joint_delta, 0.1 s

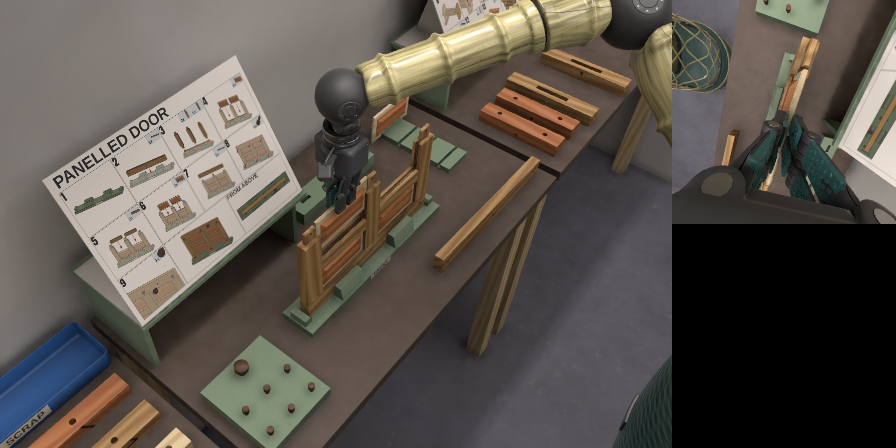R joints 127 24 58 90 -55 -78 -35, 784 -52 271, -1 0 -100, 100 -6 -1, 6. Torso joints 561. Camera 285 661 1187, 38 -54 -75, -81 -58 0

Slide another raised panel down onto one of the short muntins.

R491501494509491516505494
